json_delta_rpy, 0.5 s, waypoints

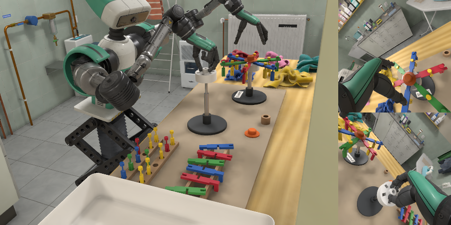R 474 -53 250, 1 1 -100, 95 33 1, 16, tips 16 30 125, 24 60 125, 6 61 125, -10 43 56, -22 42 51. L 562 275 266, 0 -1 -100, -98 -18 0, 96, tips 15 12 123, 21 -106 124, 4 -106 125, -13 -107 122, -28 -104 102. Base. Camera 851 -1135 640, -40 80 -44, 91 42 -7

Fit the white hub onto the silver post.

{"right": {"position": {"x": 1.0, "y": -0.2, "z": -27.5}, "rotation": {"roll": 0.2, "pitch": -0.1, "yaw": 0.0}, "grip": 0.01, "thumb": {"thumb_x": 1.0, "thumb_y": 10.3, "thumb_z": -2.5}, "index": {"index_x": -0.6, "index_y": -4.4, "index_z": -1.2}, "middle": {"middle_x": -0.1, "middle_y": -5.4, "middle_z": -2.1}, "ring": {"ring_x": -0.3, "ring_y": -0.6, "ring_z": 0.4}, "little": {"little_x": 0.4, "little_y": 0.0, "little_z": 0.1}}, "left": {"position": {"x": 0.0, "y": -0.2, "z": 0.0}}}
